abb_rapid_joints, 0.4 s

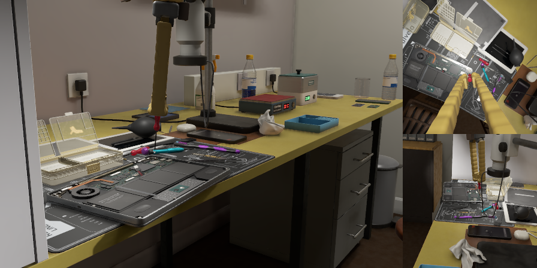R joints 11 28 104 1 41 -46, 858 -162 138, 13 -2 -99, 56 -82 9, 12. Camera 305 569 274, 51 -84 -22, -86 -52 0
MoveAbsJ [11.1,27.7,104.0,0.6,40.6,-46.0], vmax, fine, tool0;
g_MoveTo 11.8;

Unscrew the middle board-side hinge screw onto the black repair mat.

MoveAbsJ [11.9,26.3,106.1,-1.2,42.4,-8.7], vmax, fine, tool0;
g_MoveTo 0.1;
